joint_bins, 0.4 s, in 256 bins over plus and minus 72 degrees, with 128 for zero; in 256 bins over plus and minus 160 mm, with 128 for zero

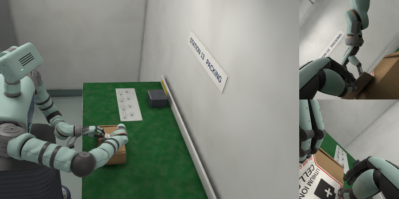R joints 89 50 -90 91 -48 20 121, 543 5 106, 9 37 -93, 24 89 38, 16, tips 12 25 104, 18 53 105, 4 53 105. L joints 25 9 -58 121 -31 -93 83, 443 -8 111, 76 4 -64, -65 6 -76, 0, tips 13 -36 104, 18 -44 104, 4 -45 105. Torso joints 212. Base. Camera 399 -1019 1123, 21 78 -59, 98 -19 11

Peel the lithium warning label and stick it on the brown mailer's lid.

128 128 127 129 128 126 129 50 128 128 128 128 128 128 128 128 128 128 128 128 128 128 128 128 0 129 128 128 128 128 128 128 128 128 128 128 128 128
